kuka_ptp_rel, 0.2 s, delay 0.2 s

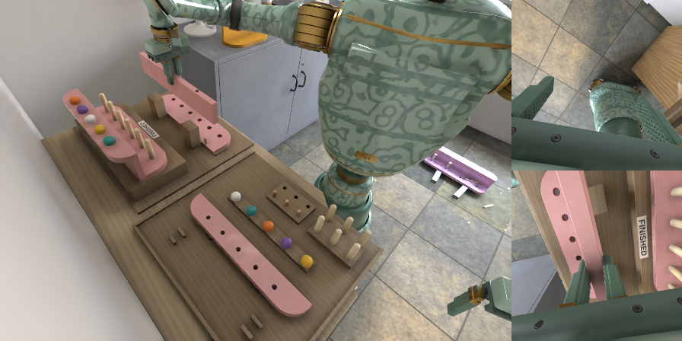R joints 118 118 -94 108 138 -139 -26, 208 -607 219, 0 0 -100, 93 -37 0, 18. L joints 76 49 -74 95 113 -111 80, 497 278 111, 0 0 -100, 0 -100 0, 110. Torso joints 369. Base. Camera 797 -83 638, -63 -25 -74, -42 91 5

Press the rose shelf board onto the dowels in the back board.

R: PTP_REL {A1 5.61, A2 3.25, A3 -7.31, A4 -1.33, A5 -7.73, A6 3.85, A7 -5.92}
R: GRIP(0.3)
L: PTP_REL {A1 -0.19, A2 0.07, A3 0.03, A4 0.08, A5 -0.18, A6 0.16, A7 -0.08}
SET_torso({t1 1.1})
